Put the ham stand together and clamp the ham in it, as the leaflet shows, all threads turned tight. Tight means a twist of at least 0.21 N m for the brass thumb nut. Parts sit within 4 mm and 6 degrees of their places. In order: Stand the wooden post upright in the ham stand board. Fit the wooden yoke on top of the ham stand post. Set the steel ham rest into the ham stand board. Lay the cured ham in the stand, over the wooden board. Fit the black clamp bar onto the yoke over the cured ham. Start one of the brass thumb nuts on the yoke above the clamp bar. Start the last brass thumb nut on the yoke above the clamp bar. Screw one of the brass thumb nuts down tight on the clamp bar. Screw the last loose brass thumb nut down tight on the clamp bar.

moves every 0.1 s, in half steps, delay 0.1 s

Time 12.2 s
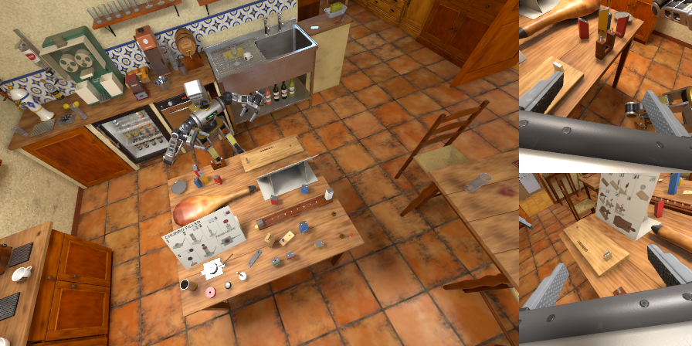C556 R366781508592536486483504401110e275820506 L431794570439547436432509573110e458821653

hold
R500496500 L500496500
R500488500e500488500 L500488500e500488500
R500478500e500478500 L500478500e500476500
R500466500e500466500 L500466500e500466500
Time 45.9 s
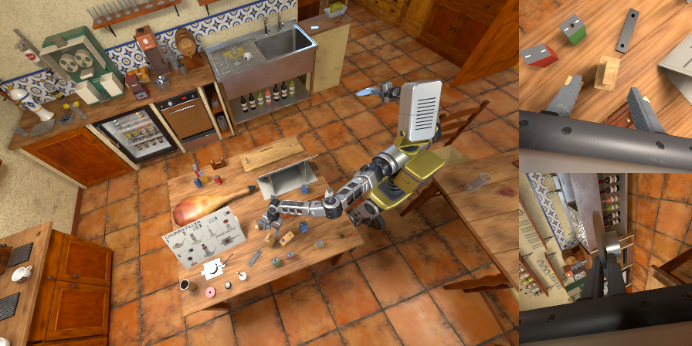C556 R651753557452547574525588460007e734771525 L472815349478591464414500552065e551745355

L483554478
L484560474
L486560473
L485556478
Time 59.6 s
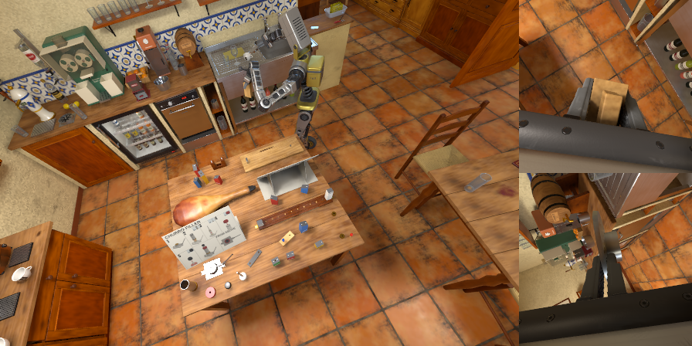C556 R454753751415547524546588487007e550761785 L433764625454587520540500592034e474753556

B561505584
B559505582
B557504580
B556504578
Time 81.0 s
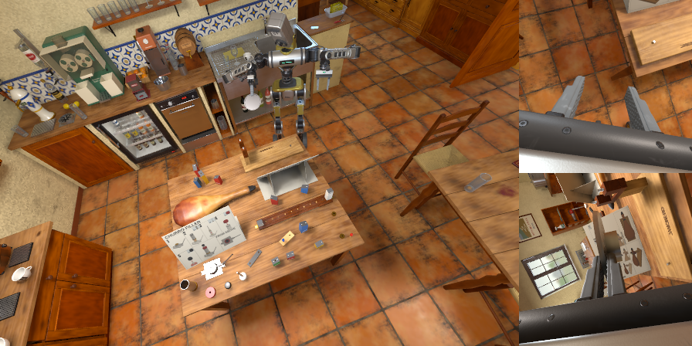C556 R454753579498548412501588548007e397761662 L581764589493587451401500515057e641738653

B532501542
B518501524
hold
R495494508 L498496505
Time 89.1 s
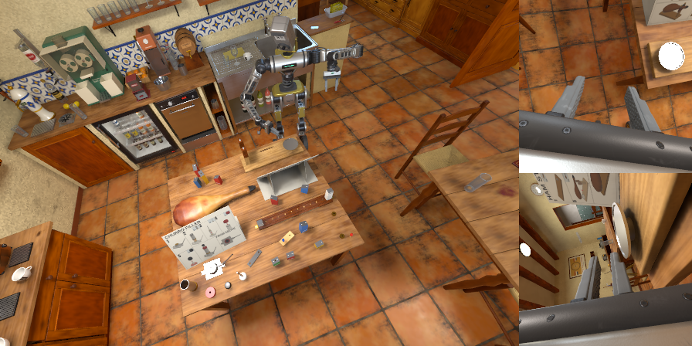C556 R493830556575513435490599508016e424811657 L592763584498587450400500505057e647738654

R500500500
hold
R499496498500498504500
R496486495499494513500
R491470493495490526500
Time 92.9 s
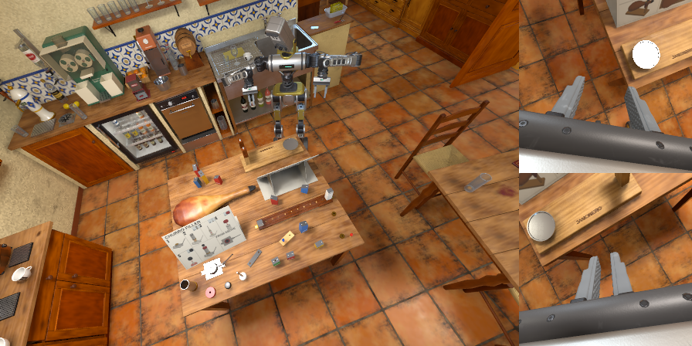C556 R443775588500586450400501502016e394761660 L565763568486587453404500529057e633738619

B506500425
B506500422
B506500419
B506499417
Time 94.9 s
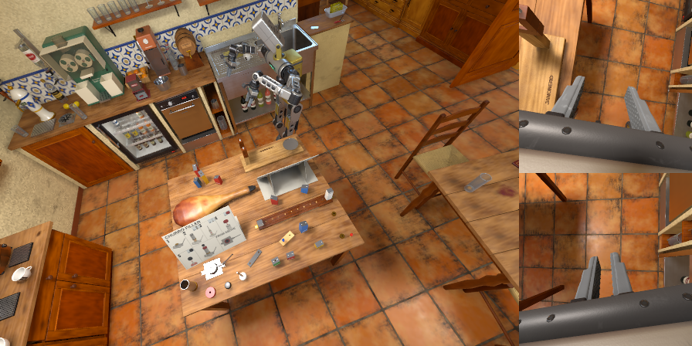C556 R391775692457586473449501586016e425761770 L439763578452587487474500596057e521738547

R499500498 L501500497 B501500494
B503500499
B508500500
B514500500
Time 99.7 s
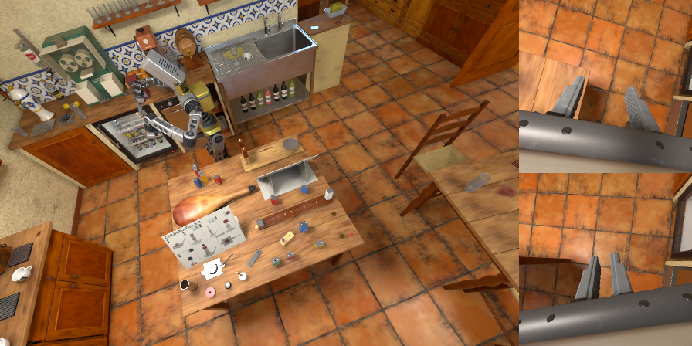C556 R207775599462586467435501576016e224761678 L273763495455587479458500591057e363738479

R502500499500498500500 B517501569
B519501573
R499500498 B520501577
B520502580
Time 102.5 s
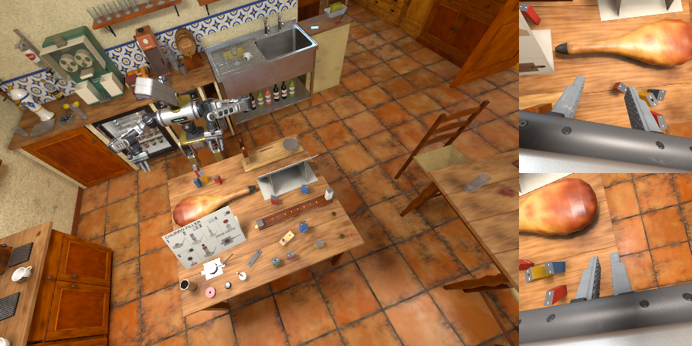C556 R273775450516587453405501469016e205761499 L395763471502587450400500496057e443738546

hold
L504510492504488505500
L508524482508472510500
L514540469509456514500
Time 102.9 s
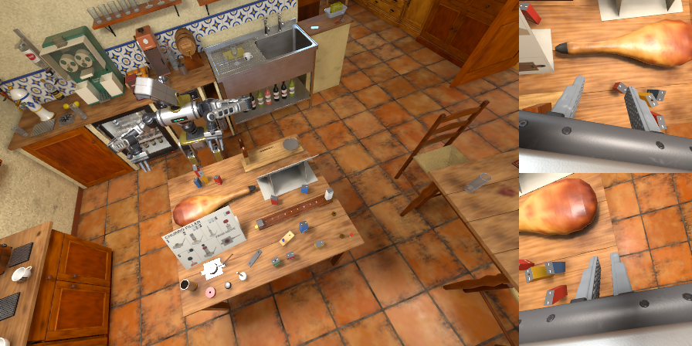C556 R274775450516587453405501469016e205761499 L395764471503587451400499493057e443738546

L518552461511444517528
L523562457511438517500
L524570457510436515500
L526574454507434512500
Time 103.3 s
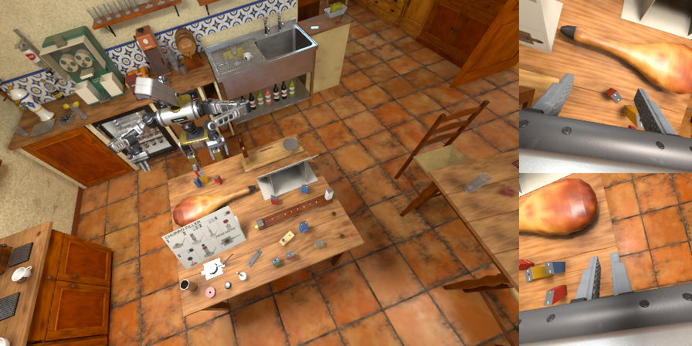C556 R273775450516587453405501469016e205761499 L399774463509592461411490455085e441740538

L526578454503432509500e481514456
L526582454500432506500e480516456
L526586456498432505500
L525590459494434502500
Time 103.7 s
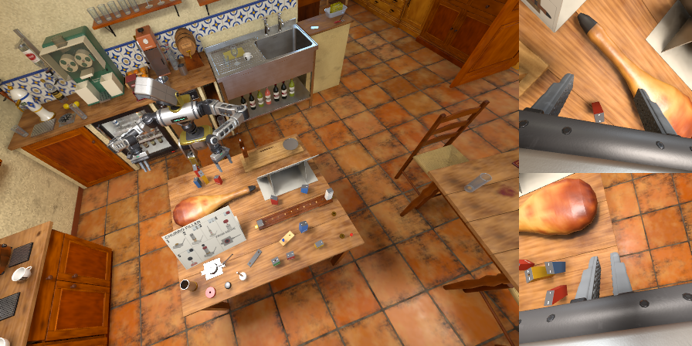C556 R274775450516587453405501469016e205761499 L405793452520594472449486415085e435745525

L525590459489434500500
L522592462484436497500
L519592465481436494500
L514590469478440493500
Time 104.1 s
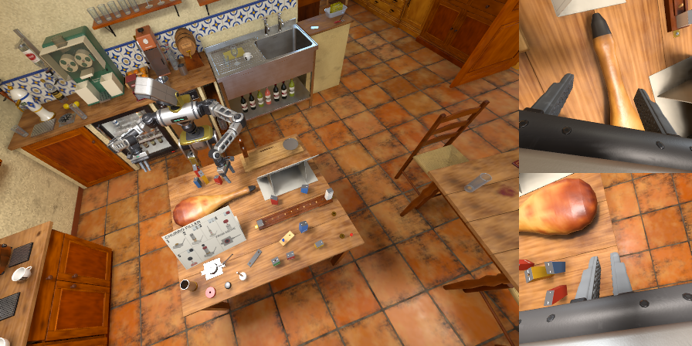C556 R274775450516587453405501469016e205761499 L410813444533592478494479402085e428754516

L511584472476444494500
L508568480478456493500e469534473
L504548488483470496500
L502522493490484497500
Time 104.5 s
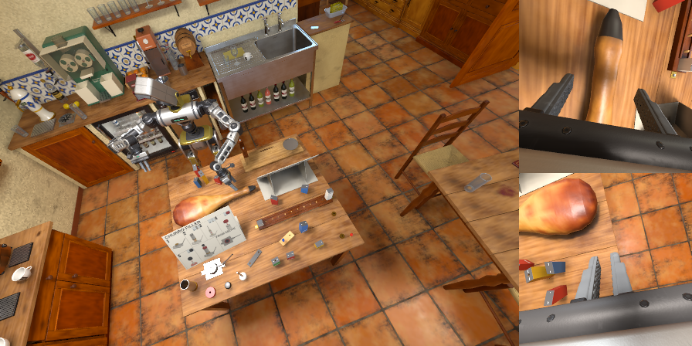C556 R274775450516587453405501469016e205761499 L413829439545587479528464411085e422761510

hold
L500500500
hold
L500502500
L509516497500502500500
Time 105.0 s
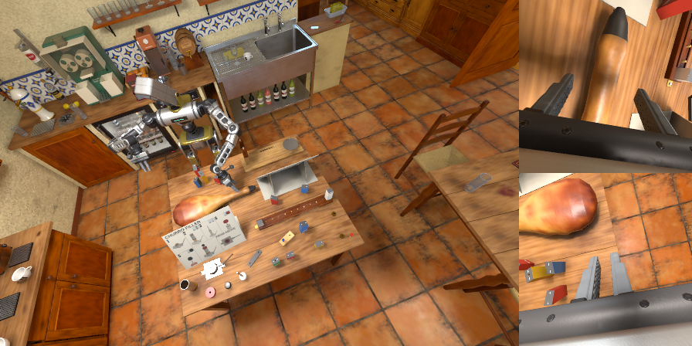C556 R274775450516587453405501469016e205761499 L413831438547586479532461414085e421762510

L521534492
L529550487499502498500
L532558484
L532558484
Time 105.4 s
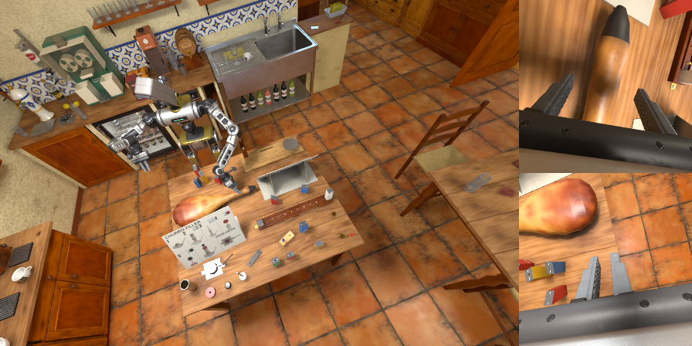C556 R274775450516587453405501469016e205761499 L417839436547585478531461413085e419767509

L531552486
L522540490
L516528492
L507514495
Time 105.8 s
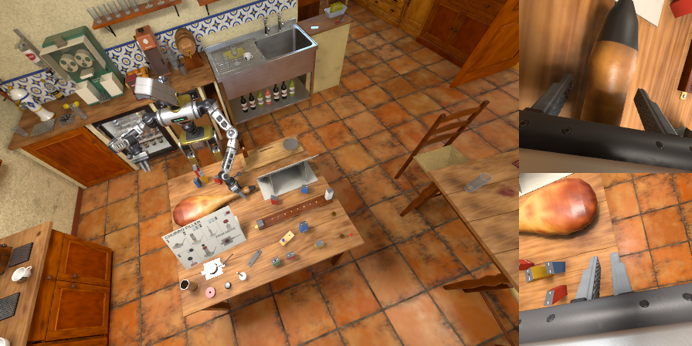C556 R274775450516587453405501469016e205761499 L423849434547585478531461413085e416772508

L504506499
L504506499498500501460
L502504499498500501460
L502504499498500501460
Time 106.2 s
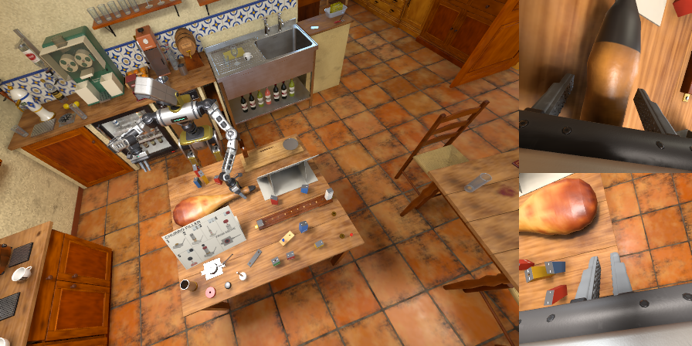C556 R273775450516587453405501469016e205761499 L424851433547586478531461413055e416773508

L500500500500500500460
L500500500499500498490
L500500500499500498490
L500500500500500500490
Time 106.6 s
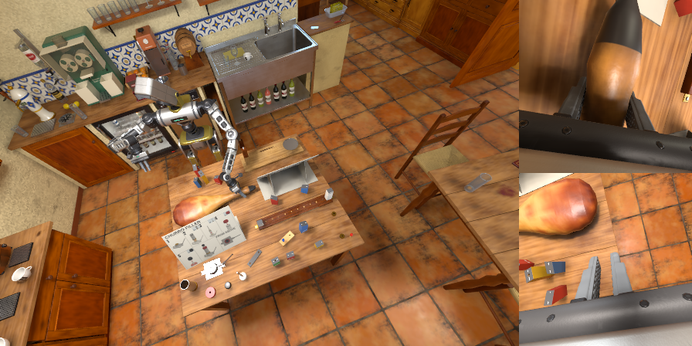C556 R274775450516587453405501469016e205761499 L424851433547585477531460414047e416773508

hold
hold
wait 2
L497474499500500496500
L493446498504502492500
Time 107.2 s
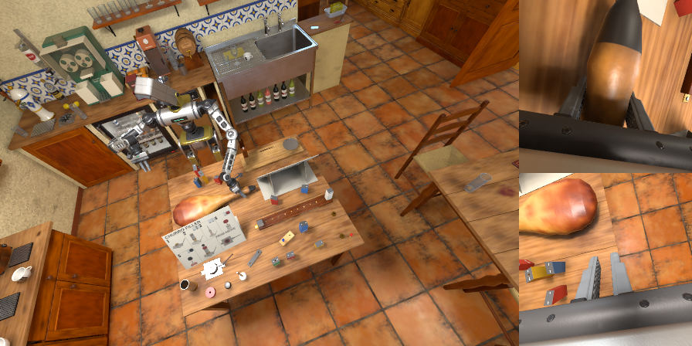C556 R274775450516587453405501469016e205761499 L424850434547585478531461413047e416772508

L488410492504504488500
L480386492506504487500e503444486
L478382491507504489500e502440489
L478384493507504491500e497444486
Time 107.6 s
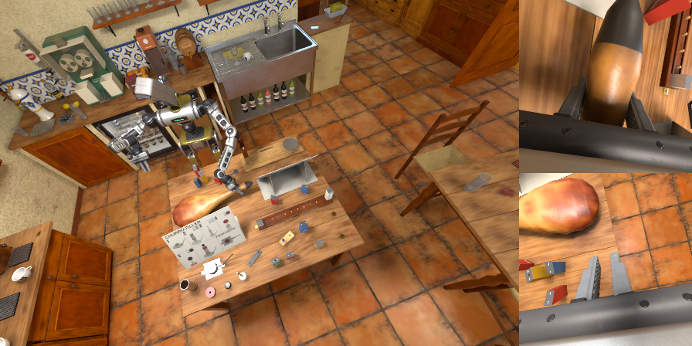C556 R274775450516587453405501469016e205761499 L421831432556580479524461411047e417763506

L483386494507504491500e496448489
Re500498500 L488378496507504489500e495446491
L498378501508502488500e496446495
Re500500500 L505378502506502487500e497444497
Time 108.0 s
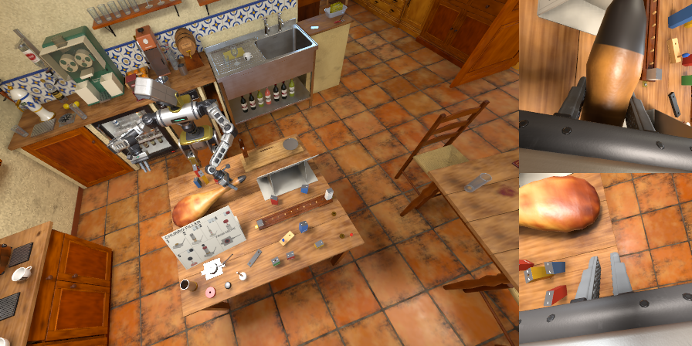C556 R273775450516587453405501469016e205760500 L417809431563576481517463408047e415753504

L505380502507502489500e496444500
L505380502508502488500e491446499
L507372502506502487500e489442500
L508374505508502486500e488444502
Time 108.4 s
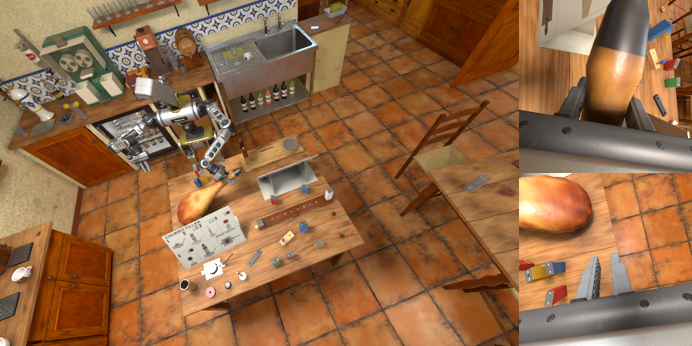C556 R274775450516587453405501469016e205761499 L417788431570570483510467406047e413742504

L510372503508502486500e483444500
L508374499508504486500e478446499
L508376486510508486500e469448497
L507378474509512484500e459452492
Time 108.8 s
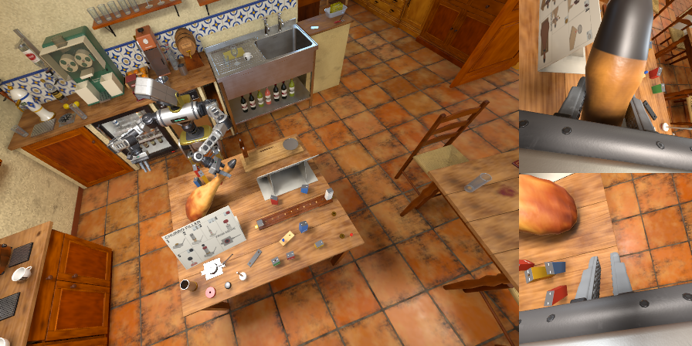C556 R274775450516587453405501469016e205761499 L419765429576562484501473404047e409732503

L502384461507518485500e451456488
L496390448507524485500e444464487
L481398437508530486500e437472485
L469406433506536487500e437478485
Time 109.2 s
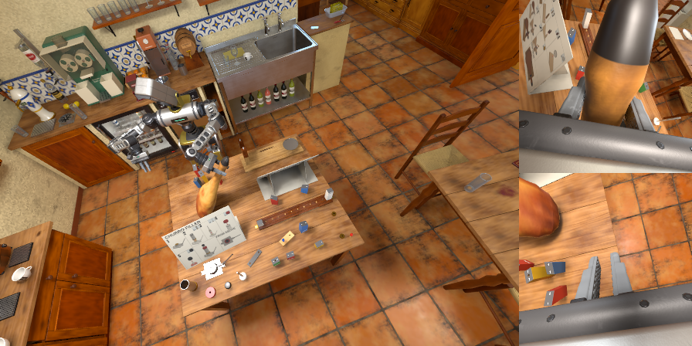C556 R274775450516587453405501469016e205761499 L418747417580554474481481404047e398726500

L452416435503544486500e450478491
L440422441503546484500e459480498
L428430454503548486500e473476502
L418436469503548486500e488474509
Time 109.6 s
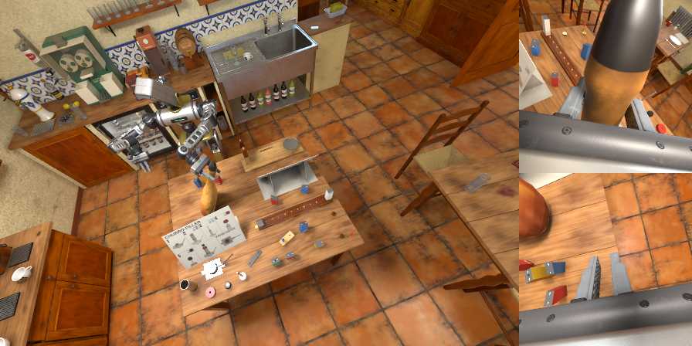C556 R274775449516587453405501469016e205761499 L405737403572549450450487415047e390724498

L413444483503546486500e500474513
L411448495503546486500e510474515
L412454505501548485500e524474519
L415460512500546483500e528476524
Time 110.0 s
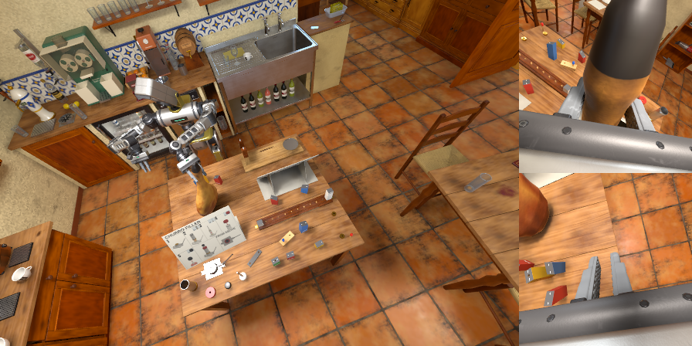C556 R274775449516587453405501469016e205761499 L386731400555544429424491436047e392720501

L422466520499546485500e532478522
L430470524499546485500e537482525
L443476525500544487500e541488525
R503496501500498500500 L454480526500544489500e543494524
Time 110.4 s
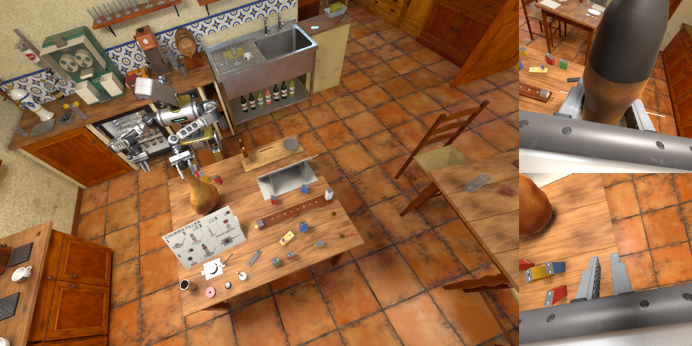C556 R274775450516587453405501469016e205761499 L371729403532539413407495464047e401718505

R515490490497490497500 L464482524503544490500e546500526
R531480475493480494500 L474484521504544492500e543504524
R553468459490468491500 L482486515504542492500e540506521
R568462449489460487540 L489486511504542494500e537510520
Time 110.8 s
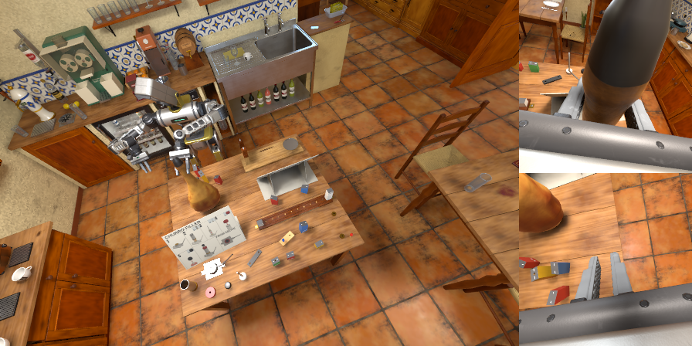C556 R278772446524585453409503459016e207761498 L365729406507539408400497491047e408719509

R579460447487458483540 L489488506506542493500e529512515
R580462451487460481540 L491488505505542492500e520514508
R581466455485466478540 L492488507504542492500e517516506
R581472459484472474534 L494488507502542493500e514518503
